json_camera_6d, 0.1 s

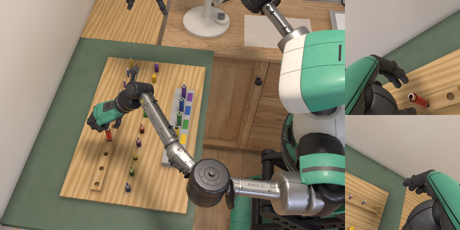R -81 -341 1235, 0 61 79, -96 -22 17, 96, tips 15 -12 123, 21 106 124, 4 106 125, -13 107 122, -28 104 102. L -211 33 1241, -8 59 80, 100 2 8, 42, tips 15 -18 125, 24 -75 125, 6 -75 126, -10 -40 66, -21 -39 59. Base. Camera 1121, 0 -60 -80
{"right": {"position": [-0.081, -0.341, 1.235], "rotation": [-0.281, 0.762, -0.584, -0.960, -0.222, 0.172], "gripper": 0.096, "thumb": [0.015, -0.012, 0.123], "index": [0.021, 0.106, 0.124], "middle": [0.004, 0.106, 0.125], "ring": [-0.013, 0.107, 0.122], "little": [-0.028, 0.104, 0.102]}, "left": {"position": [-0.211, 0.033, 1.241], "rotation": [-0.030, -0.804, 0.594, 0.997, 0.022, 0.079], "gripper": 0.042, "thumb": [0.015, -0.018, 0.125], "index": [0.024, -0.075, 0.125], "middle": [0.006, -0.075, 0.126], "ring": [-0.010, -0.040, 0.066], "little": [-0.021, -0.039, 0.059]}, "base": [0.000, 0.000, 0.000]}

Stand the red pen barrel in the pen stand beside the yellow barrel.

{"right": {"position": [-0.081, -0.341, 1.235], "rotation": [-0.281, 0.762, -0.584, -0.960, -0.222, 0.172], "gripper": 0.096, "thumb": [0.015, -0.012, 0.123], "index": [0.021, 0.106, 0.124], "middle": [0.004, 0.106, 0.125], "ring": [-0.013, 0.107, 0.122], "little": [-0.028, 0.104, 0.102]}, "left": {"position": [-0.211, 0.036, 1.246], "rotation": [-0.030, -0.799, 0.601, 0.996, 0.027, 0.085], "gripper": 0.038, "thumb": [0.015, -0.021, 0.125], "index": [0.024, -0.072, 0.125], "middle": [0.007, -0.071, 0.126], "ring": [-0.010, -0.040, 0.065], "little": [-0.022, -0.039, 0.059]}, "base": [0.000, 0.000, 0.000]}
